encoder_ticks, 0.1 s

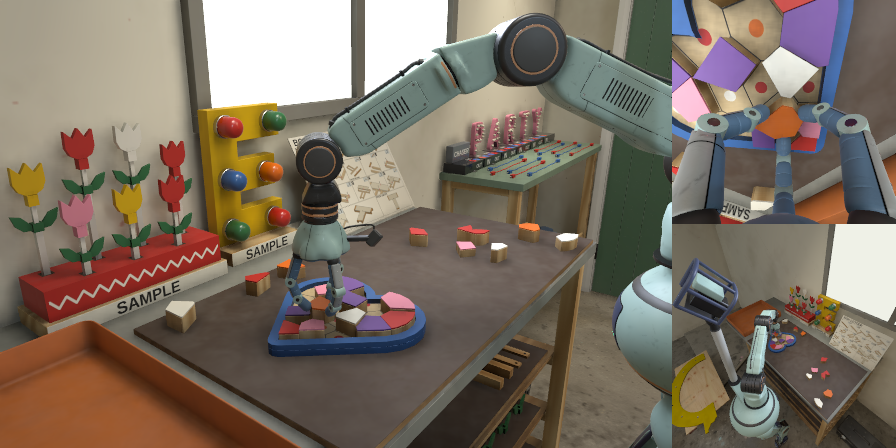R joints -41 53 66 -4 58 -58, 474 424 76, 0 0 -100, -19 98 0, 36, tips 0 -26 147, 22 13 146, -23 13 147. Torso joints 308. Base. Camera -68 1036 481, 61 -73 -31, -77 -64 -2
1579,2646,2797,2001,2702,1390,36,0,-26,147,22,13,146,-23,13,147,308,0,0,2048

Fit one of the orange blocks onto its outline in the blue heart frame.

1580,2657,2799,2000,2689,1391,21,0,-22,145,18,11,145,-17,9,145,308,0,0,2048
